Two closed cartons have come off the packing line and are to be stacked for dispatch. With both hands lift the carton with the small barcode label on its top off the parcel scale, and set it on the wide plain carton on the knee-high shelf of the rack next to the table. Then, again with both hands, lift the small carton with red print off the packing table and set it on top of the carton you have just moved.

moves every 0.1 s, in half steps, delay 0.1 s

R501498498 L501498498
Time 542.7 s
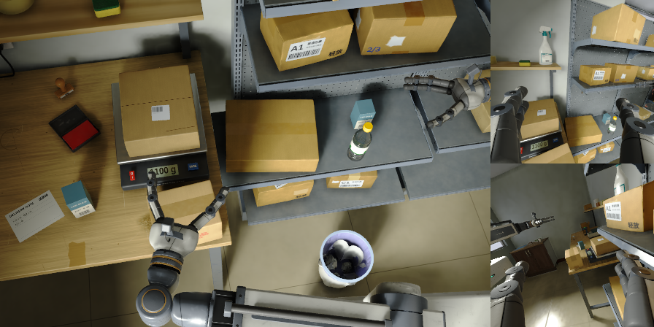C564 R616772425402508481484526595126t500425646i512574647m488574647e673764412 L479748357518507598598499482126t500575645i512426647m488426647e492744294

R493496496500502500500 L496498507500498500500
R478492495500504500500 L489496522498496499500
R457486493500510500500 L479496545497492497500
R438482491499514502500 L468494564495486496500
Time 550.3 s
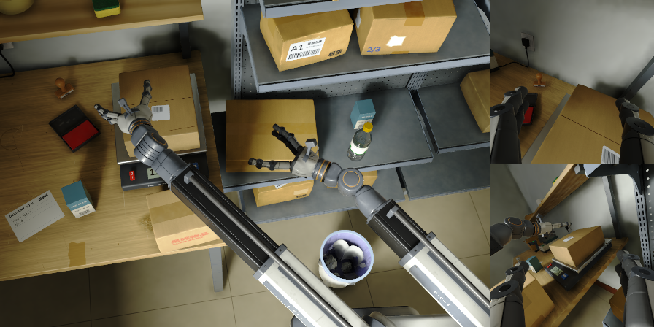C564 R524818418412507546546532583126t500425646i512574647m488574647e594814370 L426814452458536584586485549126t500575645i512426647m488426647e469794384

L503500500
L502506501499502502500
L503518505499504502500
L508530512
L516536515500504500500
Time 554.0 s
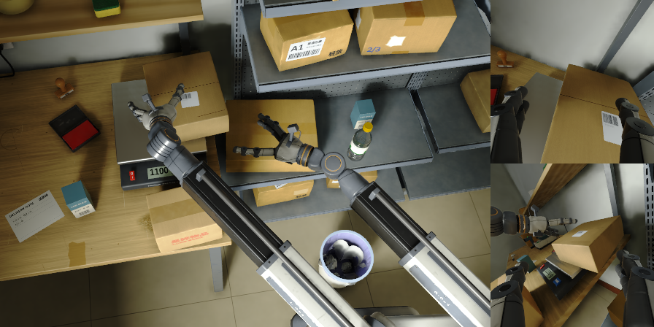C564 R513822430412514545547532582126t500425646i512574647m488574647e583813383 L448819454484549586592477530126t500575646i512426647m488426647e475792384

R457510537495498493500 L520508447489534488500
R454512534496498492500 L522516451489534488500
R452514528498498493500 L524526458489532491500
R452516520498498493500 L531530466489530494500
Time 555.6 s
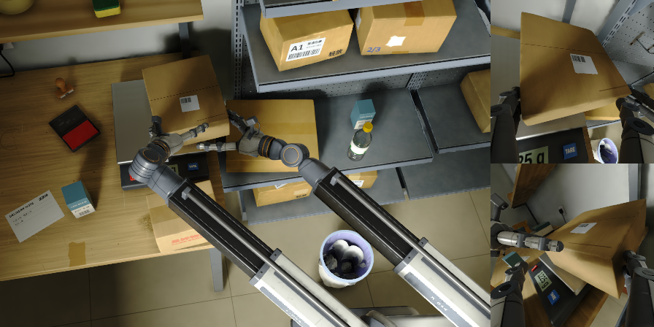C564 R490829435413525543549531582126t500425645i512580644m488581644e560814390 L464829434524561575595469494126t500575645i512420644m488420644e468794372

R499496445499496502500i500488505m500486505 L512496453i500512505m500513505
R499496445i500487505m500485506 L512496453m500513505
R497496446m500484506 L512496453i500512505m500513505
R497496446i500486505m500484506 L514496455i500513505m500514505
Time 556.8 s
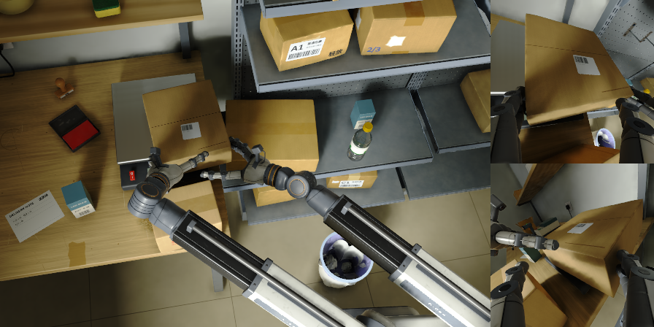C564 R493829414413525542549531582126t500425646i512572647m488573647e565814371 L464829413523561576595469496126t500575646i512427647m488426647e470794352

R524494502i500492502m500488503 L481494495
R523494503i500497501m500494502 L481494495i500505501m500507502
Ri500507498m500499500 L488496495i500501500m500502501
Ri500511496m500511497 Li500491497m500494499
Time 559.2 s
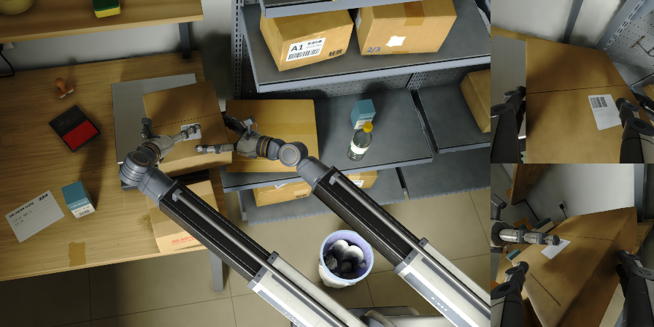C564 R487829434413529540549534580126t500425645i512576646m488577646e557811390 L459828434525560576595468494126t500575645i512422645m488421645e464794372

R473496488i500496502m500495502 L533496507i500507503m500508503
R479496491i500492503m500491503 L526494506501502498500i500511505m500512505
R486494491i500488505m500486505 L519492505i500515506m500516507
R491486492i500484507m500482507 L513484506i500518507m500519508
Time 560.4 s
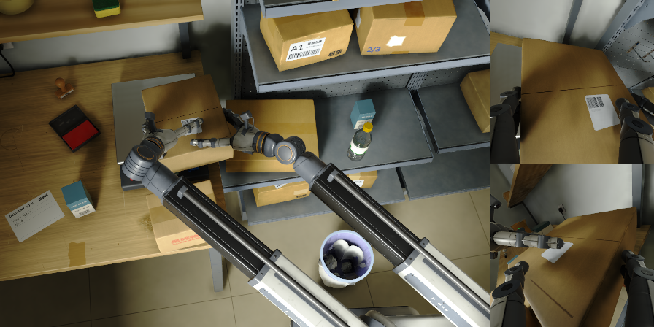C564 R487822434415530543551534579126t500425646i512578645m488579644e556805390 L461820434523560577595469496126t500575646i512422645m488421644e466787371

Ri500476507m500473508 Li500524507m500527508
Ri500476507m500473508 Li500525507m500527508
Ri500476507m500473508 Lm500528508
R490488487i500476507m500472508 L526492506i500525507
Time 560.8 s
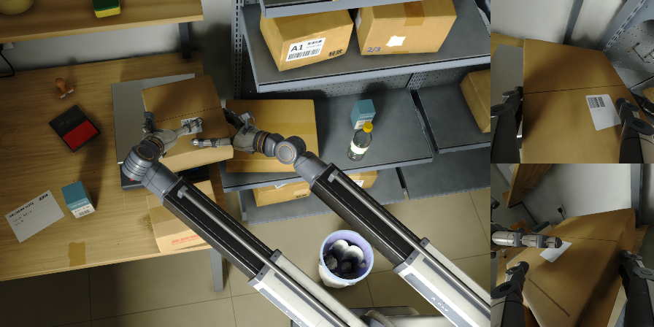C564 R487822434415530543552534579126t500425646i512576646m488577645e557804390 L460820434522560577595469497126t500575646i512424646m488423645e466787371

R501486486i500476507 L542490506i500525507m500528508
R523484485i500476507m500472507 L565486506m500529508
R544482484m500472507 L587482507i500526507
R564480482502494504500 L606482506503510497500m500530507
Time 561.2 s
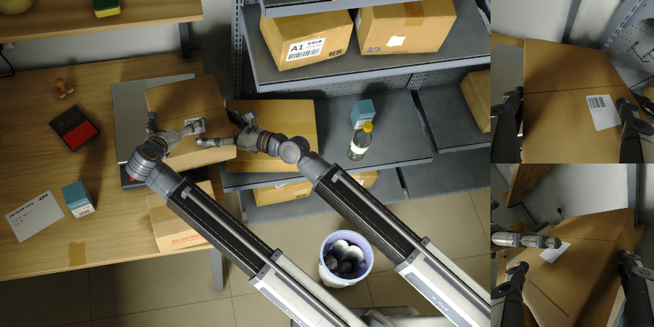C564 R491821434415530543552534578126t500425646i512575646m488576646e560804389 L464820434522560577595469497126t500575646i512424646m488423646e469786371

R578480484500496503500i500476506m500471507 L620484508503512497500
R586484483500498503500i500476506 L629488510503516497500i500527507m500531507
R587494486502500504500i500475506 L632496512501516496500
R584508489502500504500m500471507 L628508517501518496500m500531507
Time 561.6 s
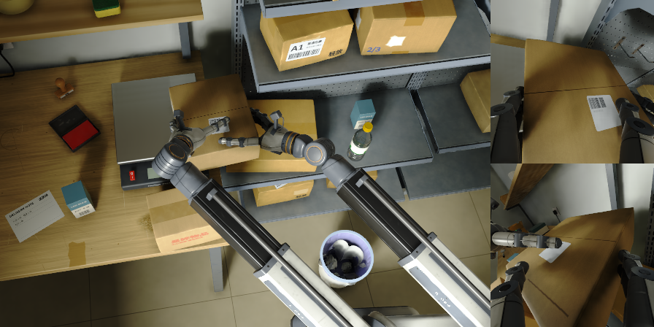C564 R509819434417531546555534576126t500425646i512574646m488575646e576802386 L482818434524560576595470494126t500575646i512425646m488424646e485785370

R579522495502502501500 L626522523501520496500
R571534504500502503500m500470507 L618536532501520496500i500527507m500532507
R560546515502502504500 L608550542501520496500
R548558526502502504500 L596558550503520497500
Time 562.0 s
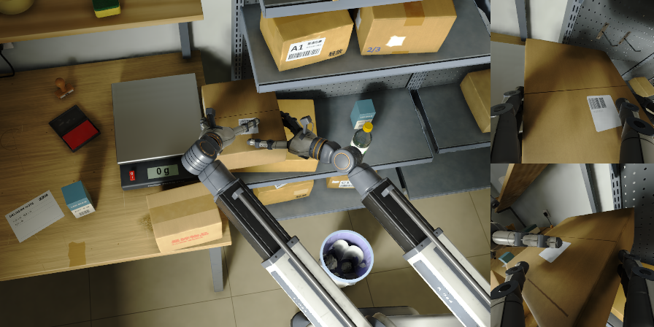C564 R529824434421531553561533572126t500425646i512574646m488575646e591807381 L502823438530561574594470487126t500575646i512425646m488424646e499789374

R536564535500500503500 L584566556504518495500i500528506m500533507
R527570540500500503500 L574570561502518494500
R519572546500498503500m500469507 L567574563501516496500
R512576549502496504500 L562578566501514496500i500527506
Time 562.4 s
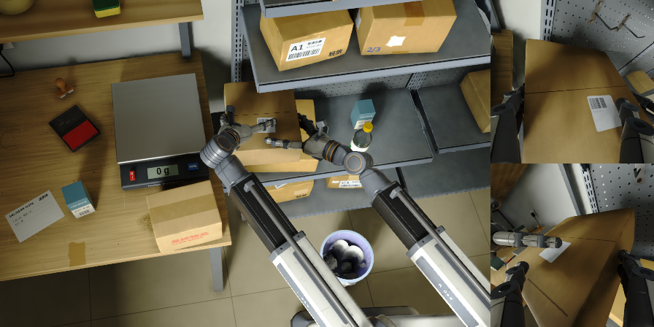C564 R541838442425530559566534567126t500425646i512574646m488575646e600818385 L514836448536560571593470479126t500575646i512426646m488425646e506801383

R509576552503496503500 L558580565501512496500m500533507
R505578551 L556580564501512496500
R504578549500492503500 L552580560
R499574543i500475507 L546576551
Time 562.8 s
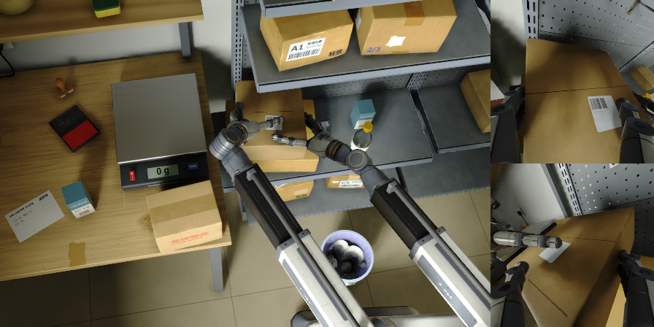C564 R547854454428530562569533564126t500425646i512574646m488575646e603832393 L521853460539560570592470475126t500575646i512426646m488425646e509815396

R493562531m500469507 L541566539
R488548518503490503500m500469506 L535550526501508496500
R484536507m500468506 L531538515m500533507
R479526501 L528530510i500526507
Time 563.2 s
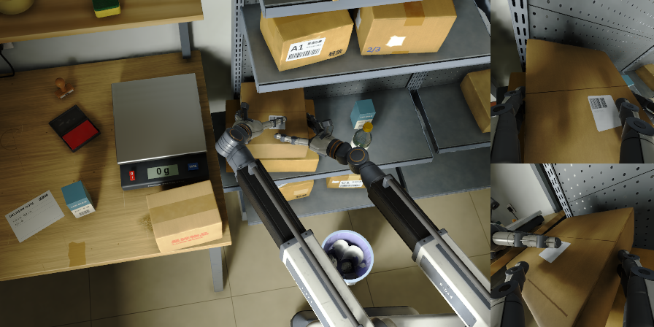C564 R551869461428530563570534563126t500425646i512574647m488574646e605844401 L524867468539560569592470474126t500575646i512427647m488426646e511827403

R477518497i500477506m500470506 L529522506
R475508495 L527512504
R477500494m500471506
Ri500478505 Li500526506
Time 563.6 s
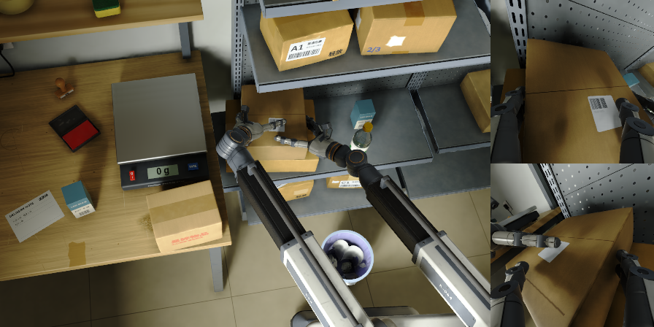C564 R551874463429530563570533563126t500425646i512572647m488573647e605849402 L524873469539560570592470474126t500575646i512426647m488426646e511831405

Ri500479505
Rm500472506 Li500525506
Ri500480505
Rm500473506
Ri500481505
Li500524506m500532507
Ri500482505m500474507
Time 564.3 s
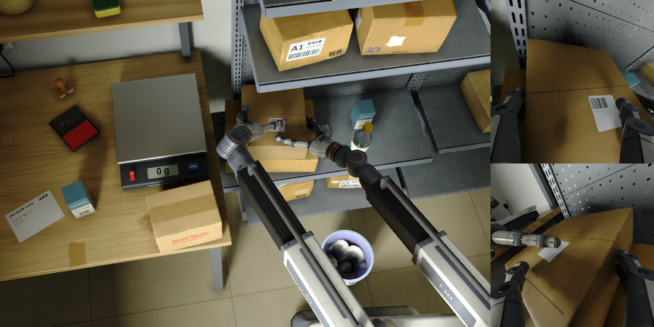C564 R551874463429530564570532564126t500425646i512572647m488572647e605849402 L524873469539560570592470474126t500575646i512427647m488426647e511832405

Li500524505
Ri500482505
Ri500482505m500474507 Li500523505
Ri500482505
Rm500474506 Lm500531507
Ri500482505
Ri500483505 Li500522506
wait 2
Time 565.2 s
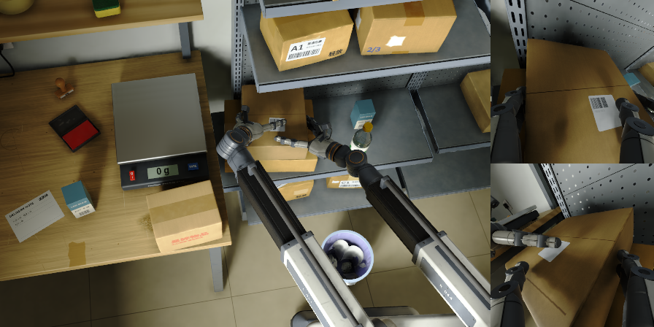C564 R551874463429530563570532564126t500425646i512573647m488574647e605849402 L524873469539560570592470474126t500575646i512427647m488426647e511832405

Li500522506
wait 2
Rm500474506
Ri500484505 Li500521506
Li500521505
Lm500531506
Rm500474506 L526498500
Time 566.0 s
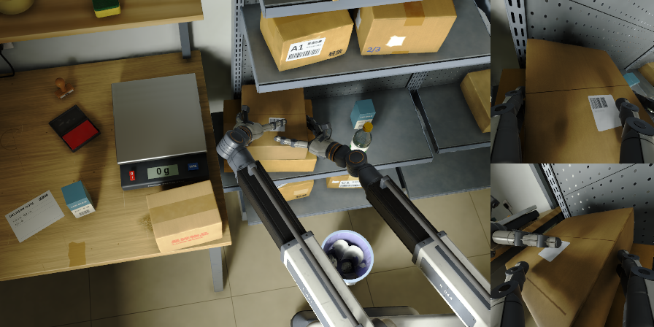C564 R551874463429530563570532564126t500425646i512574647m488574647e605849402 L524873469539560570592470474126t500575646i512427647m488426647e511832405

hold
Ri500484504
hold
Li500520505
R487496494i500483505 L516498503
R498496493 L504498501m500530506
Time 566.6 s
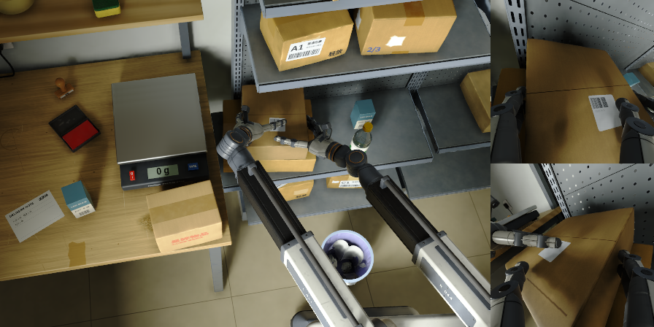C564 R551874463429530563570532564126t500425645i512574646m488575646e605849402 L524873469539560570592470474126t500575646i512427647m488427647e511832405

R508496494 L493498502i500518505m500529506
R515496494 L486496499m500526505
R521496496i500490503 L480496499i500511503m500521504
R525492497i500494502m500485503 L476492498500502497500i500505501m500515503
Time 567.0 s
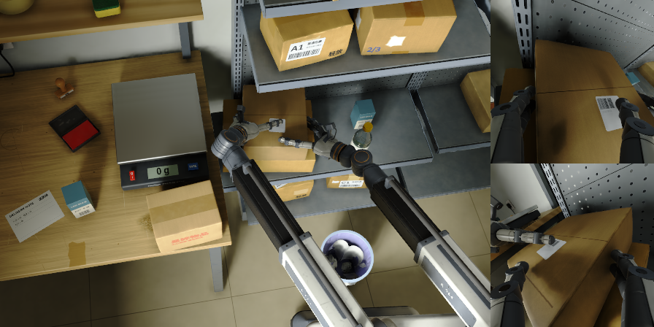C564 R555875462427530561568533565122t500425645i512564650m488564650e608849402 L521873469541560569591469472119t500575646i512439651m488439650e508832406

R528478492499494502500i500500501m500491502 L475476495497498500500i500499500m500509502
R528462484497494500500i500510497m500498501 L478454489493494502500i500487497m500501501
R525448469496494499500i500513496m500512498 L476432475492492501500i500484496m500488498
R520442454494494498500i500511496m500519495 L472416459492492501500i500487496m500480495
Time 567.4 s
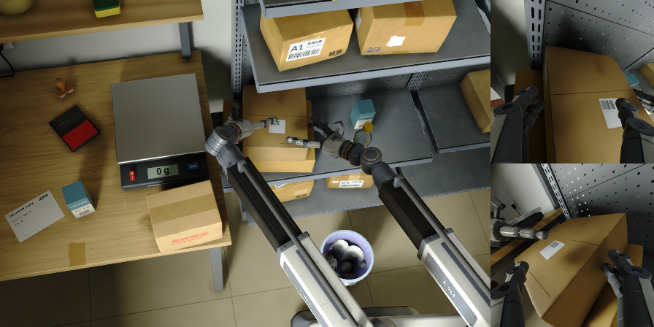C564 R560870460425530558566534567117t500425646i512565650m488554652e613846402 L516868468540562568592468475116t500575646i512437650m488448653e504828406

R507438441494494498500m500518495 L467406445493492499500i500493497m500481494
R496440435494494498500i500503499 L467404437493494499500i500497498m500486495
R483442432495494496500 L462408433494496498500i500498499
R473444429497496497500 L460412429495498496500
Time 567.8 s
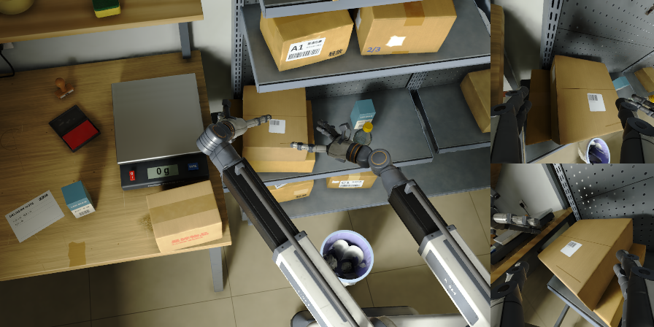C564 R560859448423534554564536568126t500425645i512573647m488572647e616835394 L509850458536565566593467482126t500575645i512427647m488428647e501812397

R463446428496496499500m500501499 L457416426497498495500
R456450428496496499500 L456418425
R449452427496494499500 L452422422498500496500
R444452426496496499500 L449426420497500495500
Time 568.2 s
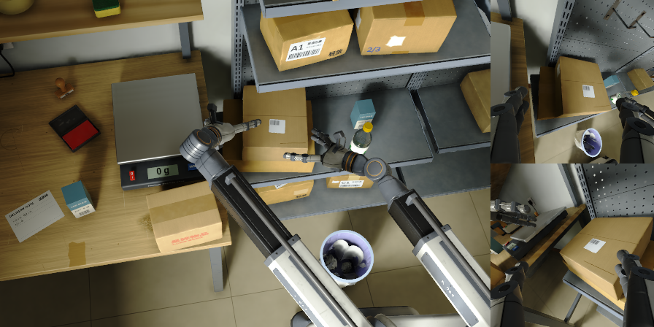C564 R551848433422537550562537569126t500425645i512574647m488573647e610823379 L499832441538566565592464483126t500575645i512426646m488426646e492795382

R440454425496496499500 L443432418497500495500
R436456424497496497500 L441438418497500495500
R431456423497494497500 L438444415497500495500
R427456422496496499500 L436448414497500495500
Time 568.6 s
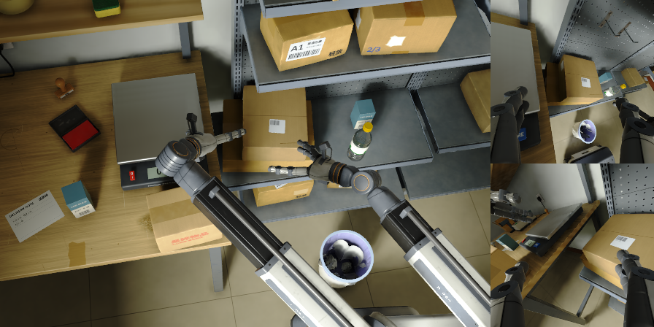C564 R540841420422540548561538569126t500425645i512574647m488574646e603817371 L489821427540566564591460485126t500575645i512426646m488426646e484787372

R422456421496496499500 L434454413498502496500
R422458421496496499500 L436460414499502494500
R421460423496494499500 L436468414499502494500
R421460423496496499500 L438474415498500493500
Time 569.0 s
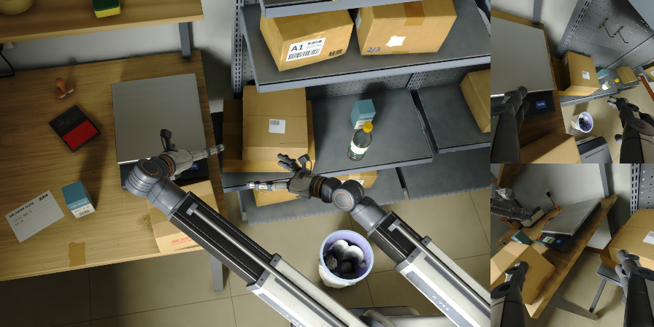C564 R524833404421542545560539570126t500425645i512574647m488574646e592809360 L476813410542565563589457484126t500575645i512426646m488426646e471779359

R420460421496496499500 L440480415
R421458423496496499500 L443486418498500496500
R421460423496494499500 L448496419499502494500
R421460423496496499500 L454506421498502493500
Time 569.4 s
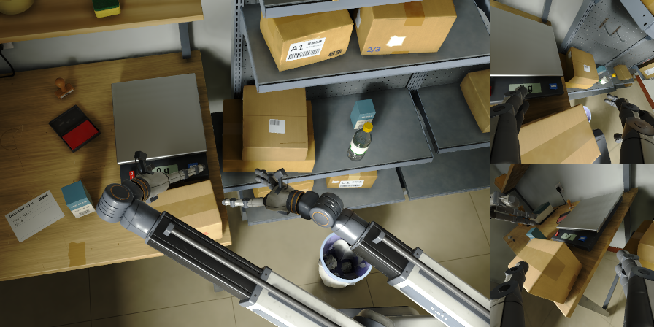C564 R506824387420544541558541570126t500425645i512574647m488574646e575800348 L462810392545563563587453485126t500575645i512426646m488426646e456777342

R425464428496496499500 L460518426498500493500
R432464434497496497500 L469524433498500496500
R449472448 L479526449500500497500
R464478462497498500500 L489522463
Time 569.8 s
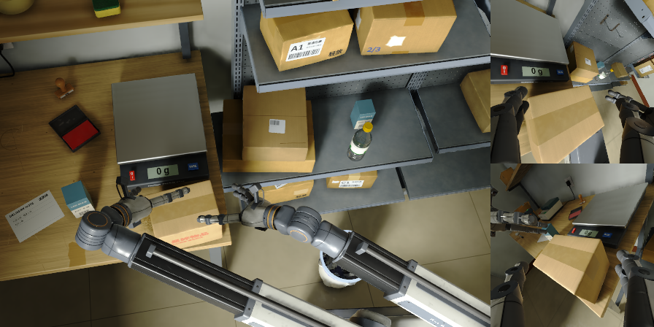C564 R493818375420546538558541571126t500425645i512574647m488574646e565795341 L455814379547562562585450485126t500575645i512426646m488426646e450780333

R482488480 L495512481498500499500
R494494492
hold
hold
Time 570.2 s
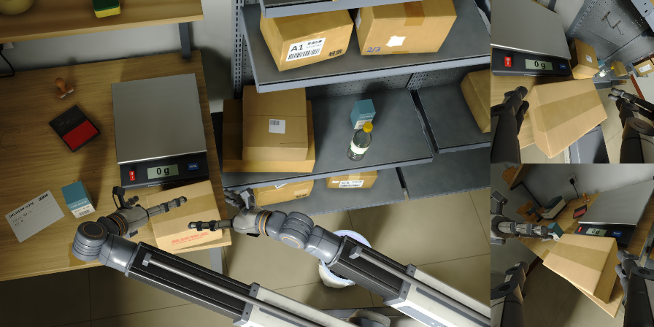C564 R489817372420547537557542570126t500425645i512574647m488574646e560793337 L454817376548562562585449485126t500575645i512426646m488426646e448783329

hold
hold
R502498501 L502496501
hold
hold
L503498500
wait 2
R510502500 L495502493
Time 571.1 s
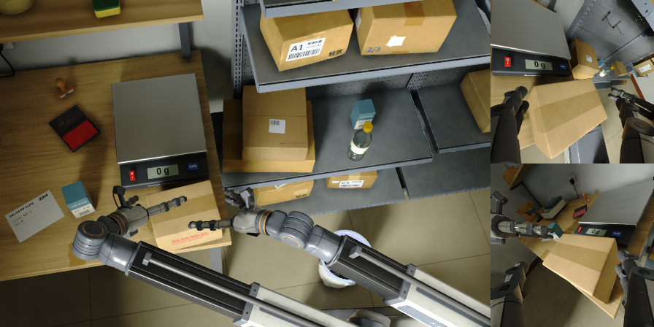C564 R489817372420547537557542570126t500425645i512574647m488574646e560793338 L454817376548562562585449485126t500575645i512426646m488426646e448783329

R517510501503498500500 L490510487502500501500
R520528501 L489524476502498501500
R516546500504498501500 L498536470502498501500
R503558497 L514546467502498504500
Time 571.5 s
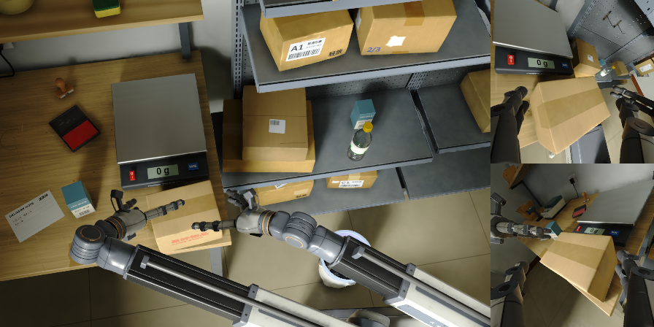C564 R492821372419546537556541572126t500425645i512574647m488574646e563798338 L452820373547562563585450485126t500575645i512426646m488426646e447787326

R488560495503498503500 L528550472502498504500
R475548495 L536544481503498503500
R470534496 L538530492503500503500
R469516493501502498500 L534514499
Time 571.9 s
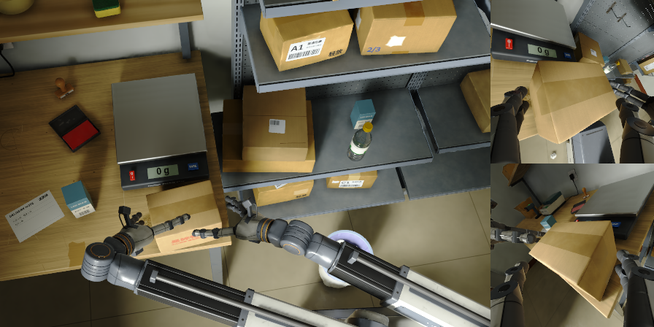C564 R490831372419545537555541573126t500425645i512574647m488574646e562806337 L456829368545562564586451486126t500575645i512426646m488426646e452794321

R472504493 L532504505
R476498491 L529498506
R479498494 L526496506
R482498493 L523496506i500503501
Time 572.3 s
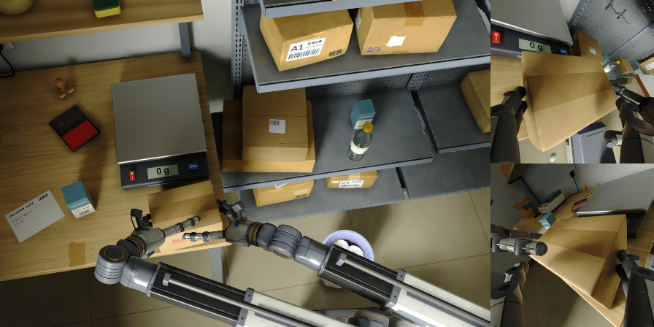C564 R483834370419545538556539573126t500425645i512577646m488576645e555807336 L463831369544562565587453486126t500575645i512422645m488422645e459796321

R482498493499498502500 L521498506i500506503m500506503
R487496494i500493503m500494503 L516496505i500510504m500510505
R491494495i500490504m500491504 L512494505i500513506m500513506
R495486496i500488505m500488506 L509488505i500516507m500516507
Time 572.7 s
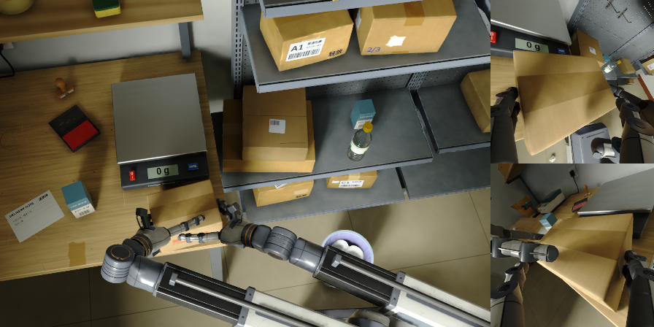C564 R481833370420546539557539572126t500425645i512582643m488582643e553807335 L465831369543563565588454487126t500575645i512416642m488416642e461795321

R497478497i500486506m500486506 L507478504i500518507m500518507
R498466499i500484506m500484507 L507468501i500519507m500520508
R498462496i500482507m500483507 L507464501i500520507m500520508
R497462495i500480507m500481507 L507466501i500520507m500520508
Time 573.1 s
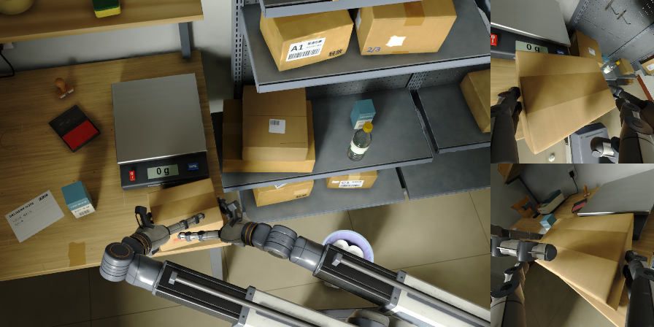C564 R482831370420546539558539572126t500425645i512582643m488582643e553804336 L464828369543563565587453487126t500575645i512420644m488419644e461793321

R497470495i500480507m500481507 L509472502i500520507m500520507
R494478495i500479507m500480507 L509482502i500520507m500521507
Ri500479507m500479507 Lm500521507
Ri500478507m500479507 Li500519506m500521506
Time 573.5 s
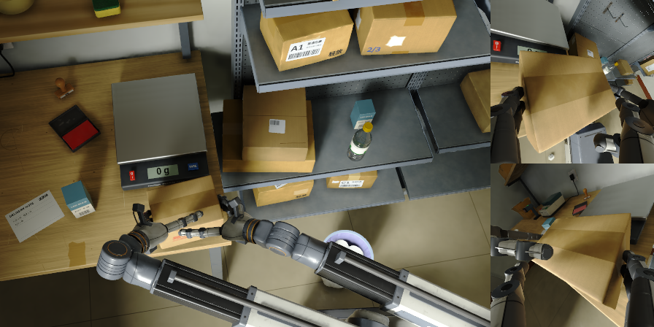C564 R483826371420546539558539571126t500425646i512579644m488579644e554800336 L464824369543563565588453487126t500575646i512423645m488423645e461789321

Ri500478508m500478507 Li500520506m500521506
Ri500477508m500478507 Lm500521506
R497488497m500478507 L518490510i500520506m500521506
R506482508i500477507m500478507 L529484518m500522506
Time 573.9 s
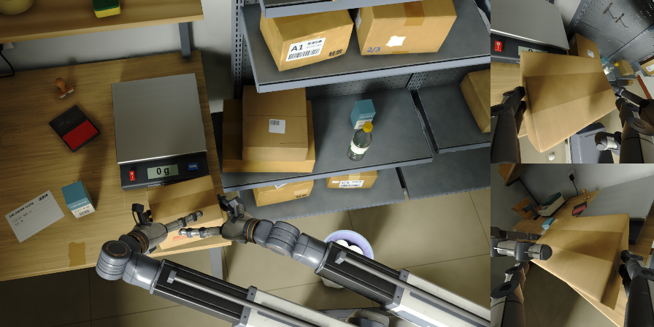C564 R483826371421546540558539571126t500425646i512577645m488577645e554800336 L463823369543563565588454487126t500575646i512424646m488424646e461789321

R522472523i500477507m500478507 L545474534i500521507
R536462538501496506500i500477507 L560466549501508496500m500522506
R549454551502498504500m500478506 L575458566m500522506
R556452561500498503500i500477506 L583456578501510496500
